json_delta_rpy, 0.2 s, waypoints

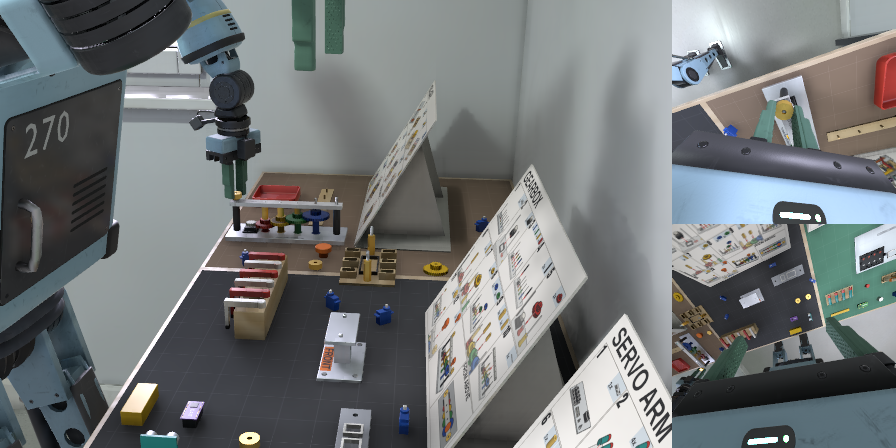R 430 -43 479, 0 0 -100, 0 -100 0, 110. L 84 580 98, -1 0 -100, 40 92 0, 23. Base. Camera 650 -871 600, -22 91 -35, 97 24 0

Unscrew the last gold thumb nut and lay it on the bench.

{"right": {"position": {"x": -0.4, "y": 0.2, "z": -0.3}}, "left": {"position": {"x": -0.6, "y": -0.7, "z": -1.0}, "rotation": {"roll": 0.1, "pitch": -0.1, "yaw": 2.0}, "grip": 0.11}}
